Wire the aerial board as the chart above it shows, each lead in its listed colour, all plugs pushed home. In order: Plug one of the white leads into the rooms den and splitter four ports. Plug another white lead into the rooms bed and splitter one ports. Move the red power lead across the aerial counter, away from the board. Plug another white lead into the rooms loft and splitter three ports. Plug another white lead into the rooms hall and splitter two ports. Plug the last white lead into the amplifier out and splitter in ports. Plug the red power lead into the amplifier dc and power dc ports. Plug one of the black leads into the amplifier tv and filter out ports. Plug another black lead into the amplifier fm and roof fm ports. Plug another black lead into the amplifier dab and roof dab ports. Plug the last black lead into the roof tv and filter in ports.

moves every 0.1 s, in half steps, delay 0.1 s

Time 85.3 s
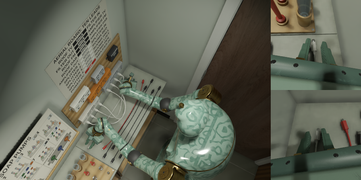C565 R484887449517571568597500475028e541855385 L413888325451571450429500570028e490854302

hold
hold
R503508501 L501508502
R504518502 L501518502
R504520502 L503520501500498500500
R503518501 L503518501
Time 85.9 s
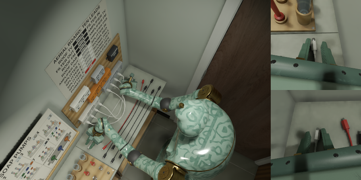C565 R484889450518571568597500475028e542855385 L413891326451571449428500570028e490854302

R500518500 L500516500
R500516500 L500516500
R500510500 L500510500e495500491
hold
hold
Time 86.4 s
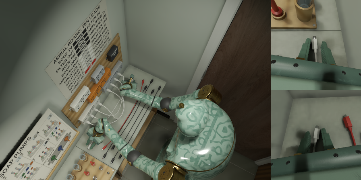C565 R484893450517571569597500475028e542855386 L413894326451570449428500569028e489854301

R502502499500500500472 L502504499502500499472
hold
hold
R501502502 L500506500
hold
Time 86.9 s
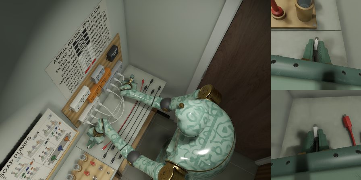C565 R484893449517571569597500475014e542856386 L413894326451571449428500569014e489854301

hold
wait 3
R506486499e507504501 L507490496
R514472492499498498500e515512494 L516476491500502500500
R525472483500490500500 L527472487498506501500
R535480476500480500500 L539480480498508501500
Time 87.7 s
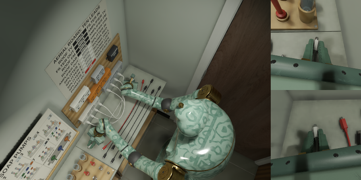C565 R487889447515571569598500479014e546859384 L417890325450571451430499571014e493858299

R542488474500474500500 L550488474500510500500
R547494469500470500500 L553494472500512500500
R548496468502468499500 L553496472498514501500
R548496468502468499500 L555496471497514499500
R547498466499468498500e586528497 L555496471497512499500e543526455
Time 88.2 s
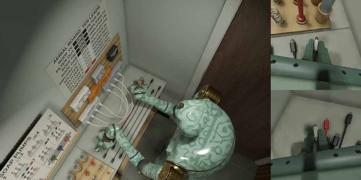C565 R500886439494571571600500508014e568871378 L431888317444571458439499579014e507869288

R547496466499468498500 L554496474500512500500e540522452
R546486467499468498500 L552488475503516501500
R540474470501470497500 L549474481506518503500
R527454478503476494500 L537454493513520506500
R512436489504482491500 L525436507518522511500
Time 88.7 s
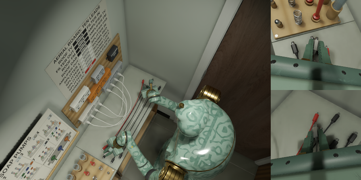C565 R510882431477570567594498534014e585875378 L443883312437571469451494587014e516873277

R499428494505486488500e460496498 L516428521522524510500e497500479
R490426499505486488500 L511426535524526509500
R485438502504488491500 L506428552521526509500
R483450503505490493500 L506428568520528507500
R482458505505488493500 L504434580518528504500e473488545
